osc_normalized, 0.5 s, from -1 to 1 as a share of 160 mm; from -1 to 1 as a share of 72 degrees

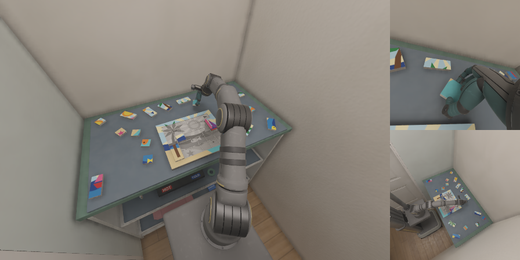R 640 -165 56, 4 40 -92, 89 -43 -15, 24, tips 13 14 91, 13 63 91, 5 37 55. Base. Camera 12 126 583, 61 -28 -74, -41 -91 0

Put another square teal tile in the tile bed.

[-0.579, 0.161, 0.008, 0.004, 0.000, 0.516, 0.77, 0.000, 0.000, 0.000, 0.000, 0.000, 0.000, 0.000, 0.003, -0.006, 0.000, 0.000, 0.000]
